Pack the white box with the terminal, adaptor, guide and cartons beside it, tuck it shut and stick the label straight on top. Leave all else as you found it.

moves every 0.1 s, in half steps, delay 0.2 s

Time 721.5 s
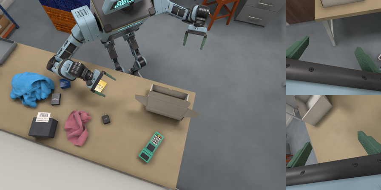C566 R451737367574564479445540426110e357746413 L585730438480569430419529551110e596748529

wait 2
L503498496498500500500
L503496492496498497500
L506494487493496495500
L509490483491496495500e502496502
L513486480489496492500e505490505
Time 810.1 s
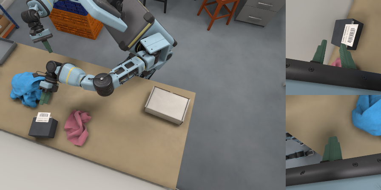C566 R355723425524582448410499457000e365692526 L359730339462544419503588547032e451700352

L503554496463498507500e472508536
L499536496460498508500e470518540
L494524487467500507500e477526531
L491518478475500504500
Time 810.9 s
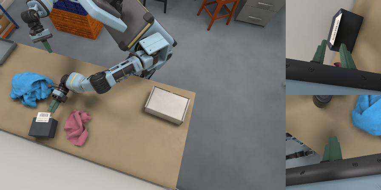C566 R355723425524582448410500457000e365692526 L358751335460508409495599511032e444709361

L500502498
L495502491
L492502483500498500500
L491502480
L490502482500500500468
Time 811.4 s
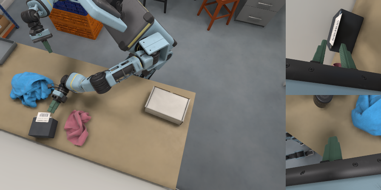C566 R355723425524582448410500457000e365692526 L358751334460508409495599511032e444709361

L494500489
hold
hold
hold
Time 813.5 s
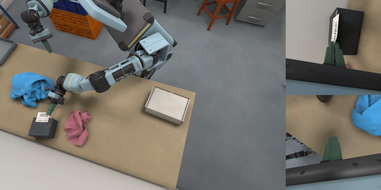C566 R355723425524582448410500457000e365692526 L356750330463515408515598510000e443707362

L500494500498500498500
L500492500498500498500
L500492500498500498500
L500490502498500498500
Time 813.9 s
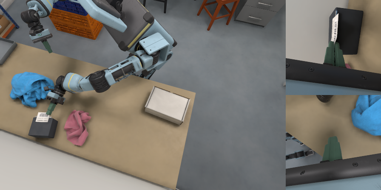C566 R355723425524582448410500457000e365692526 L356750330463516408517598510000e443707362

hold
hold
L500492502
hold
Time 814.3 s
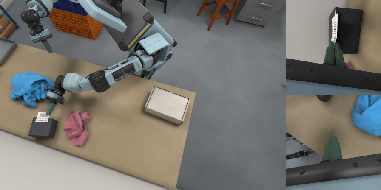C566 R355723425524582448410500457000e365692526 L356750330464517408520597511000e443706362

hold
L502508500499500496500
L500506500499500492500
L500502500499500490500
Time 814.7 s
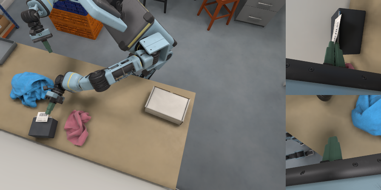C566 R355723425524582448410500457000e365692526 L356748330464516408519598510000e443706362

L500500500499500490500
L500500500499500492500
L500502500499500492500
L500500500499500490500
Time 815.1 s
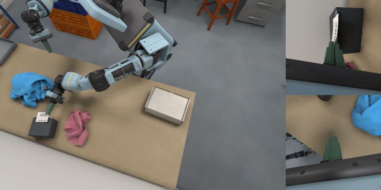C566 R355723425524582448410500457000e365692526 L356749330465518408526596509000e443706363

L500498500499500490500
L500498500499500492500
L500500500499500492500
L500500500501500490500
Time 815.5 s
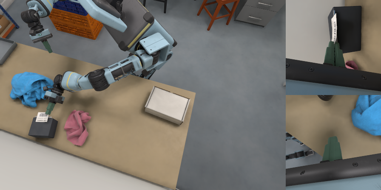C566 R355723425524582448410500457000e365692526 L356749330466520408533594508000e443705363

L500500500501500492500
L500500500499500496500
hold
hold
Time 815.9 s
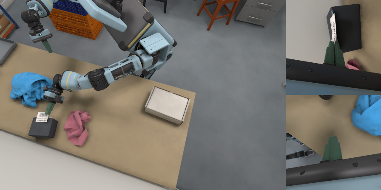C566 R355723425524582448410500457000e365692526 L356748330467522408538592508000e442705364

hold
L500496500501500504500
L500494500503500510500
L498494502502500516500
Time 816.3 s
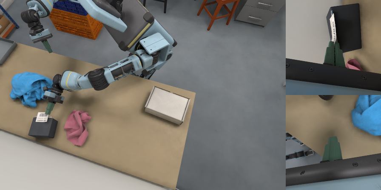C566 R355723425524582448410500457000e365692526 L356749330468521408539592508000e442705364

L498494502499500518500
L498496500500500516500
L496496497500500514500
L496496499502500514500
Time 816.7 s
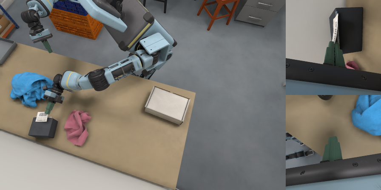C566 R355723425524582448410500457000e365692526 L355747330465519408529595509000e443705363

L498494500502500514500
L500496500500500512500
L500498500501500508500
L500498500499500506500
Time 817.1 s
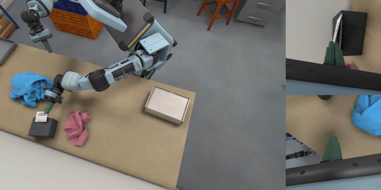C566 R355723425524582448410500457000e365692526 L355746330463516408519598510000e443705362

L500496500499500506500
hold
hold
hold
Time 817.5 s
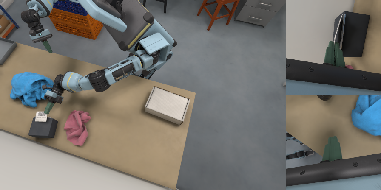C566 R355723425524582448410500457000e365692526 L355746330462514408513599509000e443705362

hold
hold
L498498500
hold
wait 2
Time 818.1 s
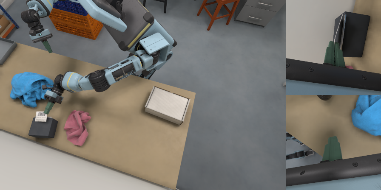C566 R355723425524582448410500457000e365692526 L355745330462514408513599509000e443705362

R515514470500498500500 L499482520510514497500
R529528440500494500500 L498462540519530495500
R537532429500492500500 L504458545523538493500
R537532429500494500500 L509466548525540494500
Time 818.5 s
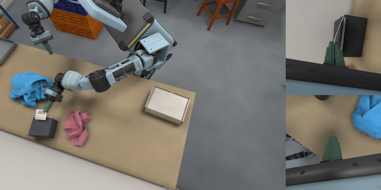C566 R357726421525582448410500456000e364692524 L354743334456519412515598513000e445703360

R534534430500494500500e497506435 L515474551525540494500
R532530434500494500500e501502437 L520478556523540493500
R520518458500496500500 L527480563523540493500
L534482572523538493500e556466464
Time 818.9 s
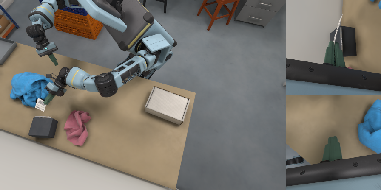C566 R365733405528582450413500451000e363694509 L357736344434536434526593525000e456690348

R500500500 L544488587523536493500e549474471
L553494597519532493500e542480476
L558500599517528494500e531484484
L558500599515524496500
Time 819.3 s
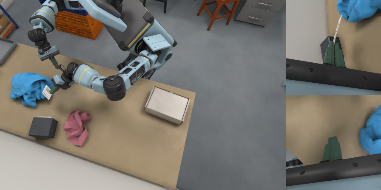C566 R367734402529582450413500450000e364695504 L366733362422548461538587531000e468684340

L558502601515522496500
L555502595513520496500e507494497
L534502558508512497500
L512500518502504498500
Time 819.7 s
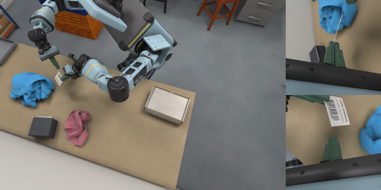C566 R367734401529582450413500450000e364695504 L378733383418554481547582533000e473682338

hold
hold
hold
hold
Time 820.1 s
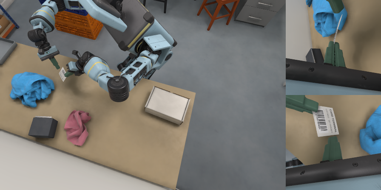C566 R367734401529582450413500450000e364694504 L381733388418555485549581533000e473681338

R500498502
hold
hold
hold
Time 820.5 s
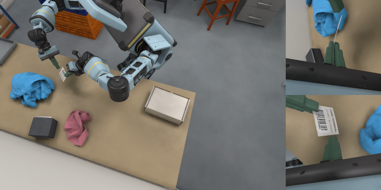C566 R367734402529582450413500450000e364694504 L381733388418555485549581533000e473681338

hold
B497503504
B492508509
B487513514
B484516519
L502500500 B480520523
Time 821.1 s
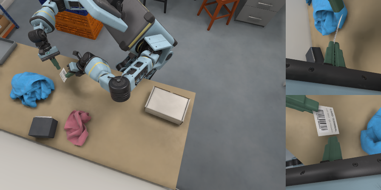C566 R369734400529582451414500449000e365694502 L384734386419556484549581533000e477681337

B477523527
B474526530
B470528533
B467531536
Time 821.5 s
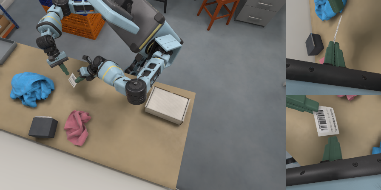C566 R386734389533582453418500443000e375694491 L402734376420556478546581536000e498681334

B466532539
B464534541
B464535542
B463536543
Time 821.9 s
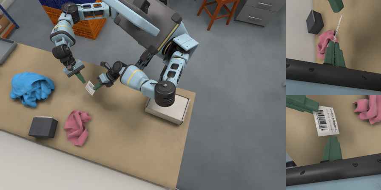C566 R415734374538582457424500435000e393694474 L433733363423555469542581541000e532681331

B462536543
B462536543
B463534541
B464534540
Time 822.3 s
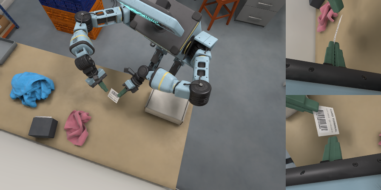C566 R452734360543582462434500425000e416694456 L470734351427555459536581546000e573681333

B466532539
B469530536
B472527532
B475525529
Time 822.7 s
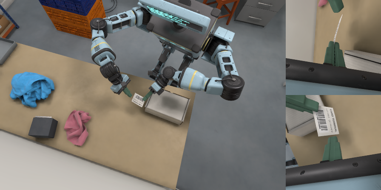C566 R487734351547582468443500418000e440694443 L506733345433555451530581550000e611681340

B478522526
B482518522
B485515517
B489511512
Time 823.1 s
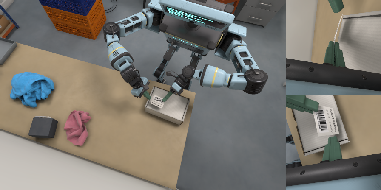C566 R514734348550582472451500413000e458694435 L534733344438555445525581553000e638681348

B493507508
hold
hold
hold
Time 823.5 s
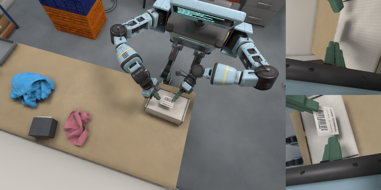C566 R526734347551582474455500411000e467694432 L546733344440555442523581554000e650681353

hold
hold
L506516503
R507504497 L507530505
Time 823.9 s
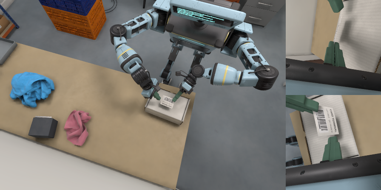C566 R526734347551582474455500411000e467694432 L546734344440555442523581554000e650681353

R543516480 L509536507
R582530462500498500500 L509534507
R595540455 L507528505
R585542460500498500500 L503520505
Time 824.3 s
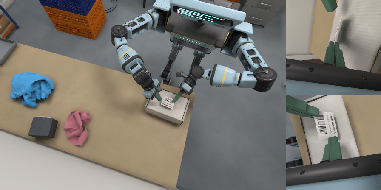C566 R530735346551582474455500411000e469695429 L547739345440555442523581554000e650684352

R550538477 L501518506
R515532492 L503516507e496502499
R500524500 L501510504e494500501
R498516502
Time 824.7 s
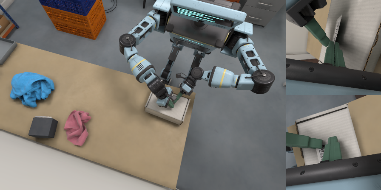C566 R547744338552582476457501410000e480699418 L548744346440555442523581554000e650688351

hold
hold
hold
L500496500500500500513
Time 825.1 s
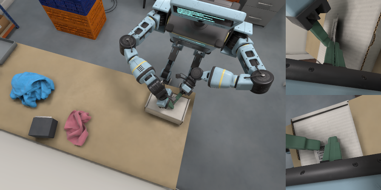C566 R547747338552582475456500410000e480701418 L548745347440555442523581554000e649688351

L500494498
L498492498
L502494500
L521496511
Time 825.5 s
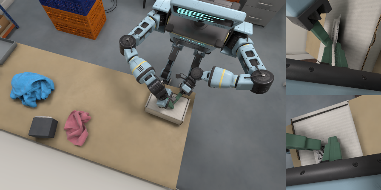C566 R547747338552582475456500410000e480701418 L548745346440556442523581554013e649688351

L541498524
L549500527
L545504525
L528512516e518506501
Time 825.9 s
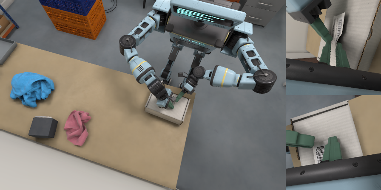C566 R547747338552582475456500410000e480701418 L553744349440555442523581554013e653688351

L511518506e504506499
L502512500
hold
hold
